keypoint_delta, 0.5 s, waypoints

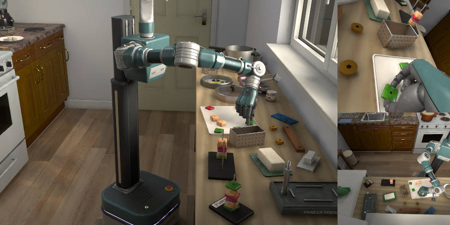R 355 622 1418, 9 99 -5, -51 0 -86, 15, tips 15 25 124, 15 67 125, 6 44 71, -10 40 63, -21 40 57. Base. Camera 1500, 0 38 92, 100 -1 0

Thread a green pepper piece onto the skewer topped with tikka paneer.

R500496500492500489508500515t501510498i501491498m500500494r500501495l500501496 B500500500
